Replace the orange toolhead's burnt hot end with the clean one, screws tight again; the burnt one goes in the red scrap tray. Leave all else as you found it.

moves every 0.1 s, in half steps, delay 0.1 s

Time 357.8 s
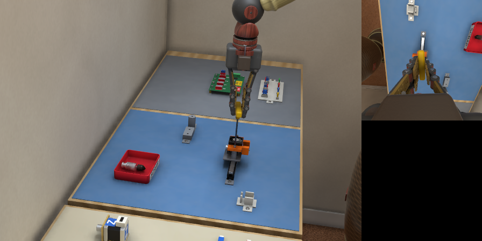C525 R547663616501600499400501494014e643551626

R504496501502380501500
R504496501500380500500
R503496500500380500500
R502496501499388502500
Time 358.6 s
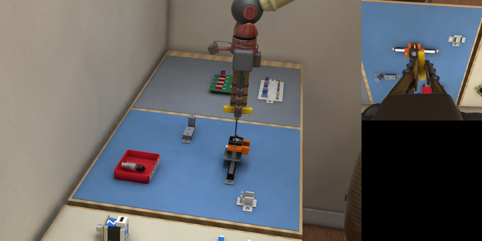C525 R547663616501600499491499400014e642551626

hold
R502500501
R502502501
R504504501
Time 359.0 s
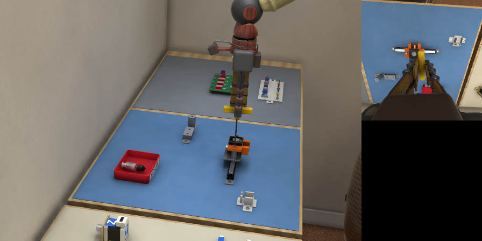C525 R547663616501600500491500400014e642551626

R504504501500508500500
R504502501500546500500
R502500501500588500500
R502500501500610500500
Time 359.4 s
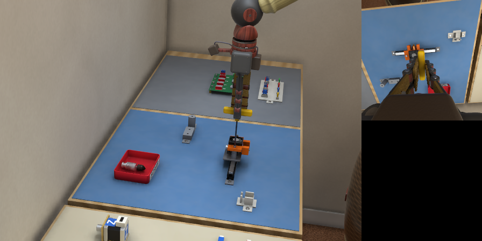C525 R547664616501600499469500405014e642551626

R502500501500614500500
R503500503499614502500
R503500503499612502500
R502500501500612500500
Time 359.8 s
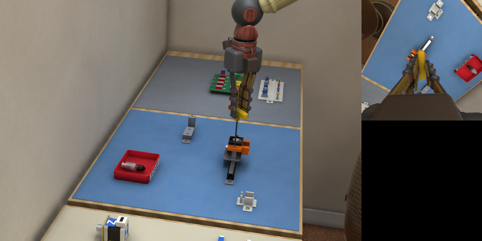C525 R547664616500600499408500460014e642551626

R502500501500614500500
R502500501500614500500
R503500503499614502500
R502500501499614502500
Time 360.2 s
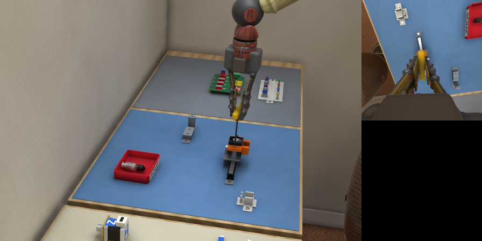C525 R547664616500600499409501542014e642551626

R502498501500614500500
R502498501500612500500
R503500500499612502500
R504498501499614502500
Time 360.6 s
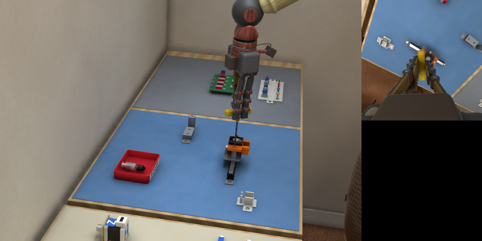C525 R547664616500600500470500596014e642551626

R503498500499614502500
R502498501500614500500
R502498501500614500500
R502498501499612502500
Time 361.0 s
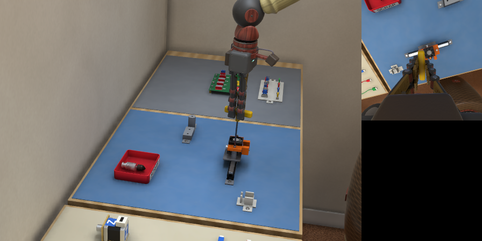C525 R547664616500600500552500585014e642551626

R503498503499612502500
R502498501499614502500
R502498501500614500500
R503498500500612500500
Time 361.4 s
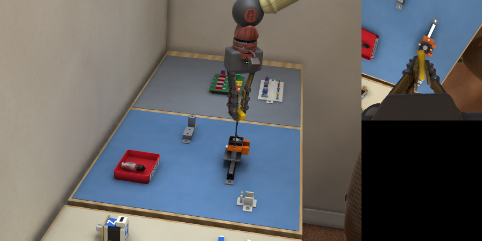C525 R547664616500600500598500518014e642551626

R503498500500614500500
R503500500500614500500
R503500500500614500500
R503500500500616500500
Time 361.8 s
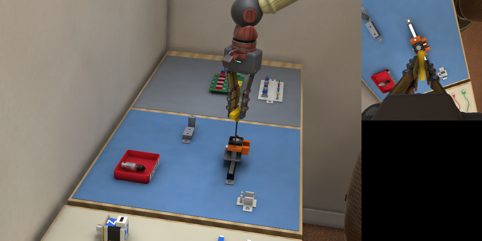C525 R547664616501600500580499440014e642551626

R504500501500608500500
R503500503500570500500
R503496500500496500500
hold
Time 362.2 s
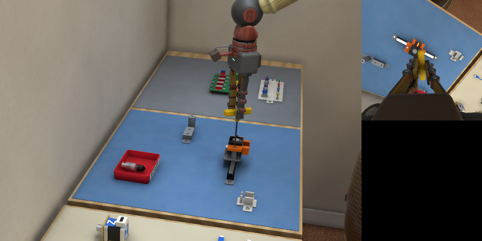C525 R547664616501600500534500406014e642551626

hold
R503496503
hold
hold
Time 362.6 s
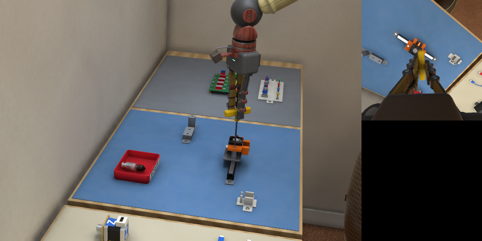C525 R547664616501600500543499410014e641551626

R503494500
R503492500
R504488501
R503486503
